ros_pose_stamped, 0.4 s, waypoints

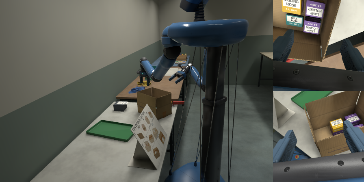R 408 -136 329, 18 87 -45, 98 -19 3, 94. L 636 27 297, 3 -1 -100, 100 1 3, 94. Base. Camera -909 1239 850, 78 -55 -30, -60 -80 -7
right_pose: {position: {x: 0.4084, y: -0.1360, z: 0.3290}, orientation: {x: -0.652, y: -0.548, z: -0.411, w: 0.325}}
right_gripper: {position: 0.0940}
left_pose: {position: {x: 0.6363, y: 0.0274, z: 0.2969}, orientation: {x: 0.704, y: 0.710, z: 0.006, w: 0.014}}
left_gripper: {position: 0.0936}
base: {forward: 0.0000, left: 0.0000, turn_left: 0.000}

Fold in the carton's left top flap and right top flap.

right_pose: {position: {x: 0.4112, y: -0.1380, z: 0.3274}, orientation: {x: -0.653, y: -0.547, z: -0.410, w: 0.326}}
left_pose: {position: {x: 0.6394, y: 0.0260, z: 0.2948}, orientation: {x: 0.701, y: 0.713, z: 0.002, w: 0.013}}
base: {forward: 0.0002, left: 0.0003, turn_left: 0.003}
